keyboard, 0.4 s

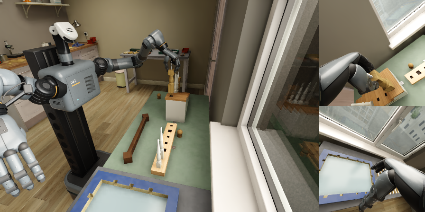R -330 321 266, 1 100 0, 71 0 -71, 96, tips 17 -13 122, 29 106 123, 6 107 125, -18 107 121. L 74 319 1015, 0 100 -1, -97 0 26, 30, tips 17 -22 123, 25 -68 125, 6 -68 125, -13 -42 57. Base. Camera 703, -1 50 86, 100 2 0

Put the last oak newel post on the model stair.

L> d1 f12 w1 x15
